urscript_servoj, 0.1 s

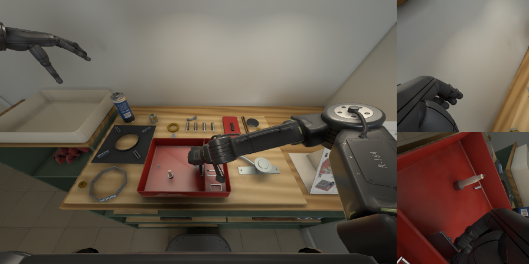R joints 89 32 -110 127 45 -53 18, 407 -4 79, 38 -19 -91, 11 98 -16, 0, tips 12 35 105, 21 44 106, 6 47 105, -9 36 47, -18 35 43. L joints 145 76 -120 94 118 -59 -16, 522 361 408, 26 -16 -95, -81 50 -31, 81, tips 13 10 103, 18 -89 104, 3 -90 105, -11 -90 102, -24 -88 86. Torso joints 749. Base. Head 0 48. Camera 132 2 568, 67 0 -74, 0 -100 0
servoj([1.5518, 0.5501, -1.9149, 2.2108, 0.7889, -0.9324, 0.3221]) # right
rq_move(255) # right
set_thumb([0.012, 0.035, 0.105]) # right
set_index([0.021, 0.044, 0.106]) # right
set_middle([0.006, 0.047, 0.105]) # right
set_ring([-0.009, 0.036, 0.047]) # right
set_little([-0.018, 0.035, 0.043]) # right
servoj([2.5276, 1.3266, -2.1012, 1.6453, 2.0582, -1.0266, -0.2726]) # left
rq_move(0) # left
set_thumb([0.013, 0.010, 0.103]) # left
set_index([0.018, -0.089, 0.104]) # left
set_middle([0.003, -0.090, 0.105]) # left
set_ring([-0.011, -0.090, 0.102]) # left
set_little([-0.024, -0.088, 0.086]) # left
set_torso([0.749])
set_base([0.000, 0.000, 0.0000])
set_head([-0.0005, 0.8362])

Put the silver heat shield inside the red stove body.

rq_move(252) # right
set_index([0.021, 0.048, 0.107]) # right
set_middle([0.006, 0.051, 0.105]) # right
set_ring([-0.009, 0.035, 0.047]) # right
set_base([0.000, 0.000, 0.0002])
